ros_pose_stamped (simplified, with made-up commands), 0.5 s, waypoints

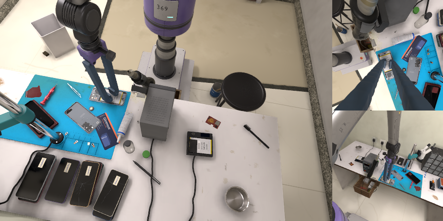R 615 -165 32, 0 0 -100, 90 -43 0, 13. Camera 1032 126 815, -44 -3 -90, -17 98 5
pose: {position: {x: 0.6154, y: -0.1652, z: 0.0319}, orientation: {x: 0.846, y: 0.533, z: 0.001, w: 0.001}}
gripper: {position: 0.0133}

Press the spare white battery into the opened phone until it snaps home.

pose: {position: {x: 0.6137, y: -0.1653, z: 0.0427}, orientation: {x: 0.846, y: 0.533, z: 0.002, w: 0.002}}
